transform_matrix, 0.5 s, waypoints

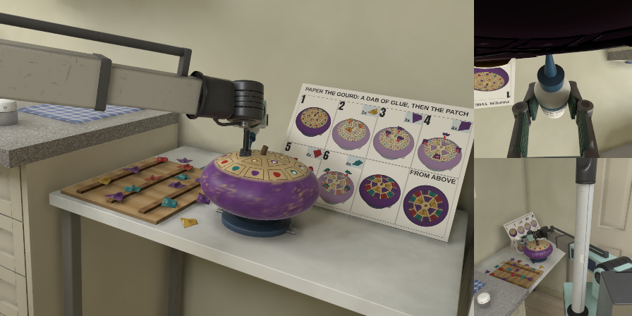R 744 540 985, 13 93 -36, -99 10 -8, 36. Base. Camera 683 -514 1215, 3 96 -29, 100 -1 8
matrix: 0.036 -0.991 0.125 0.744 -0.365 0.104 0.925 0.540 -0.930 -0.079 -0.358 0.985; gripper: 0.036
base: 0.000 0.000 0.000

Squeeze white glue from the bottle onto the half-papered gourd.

matrix: 0.060 -0.989 0.133 0.707 -0.220 0.117 0.969 0.510 -0.974 -0.087 -0.210 0.994; gripper: 0.000
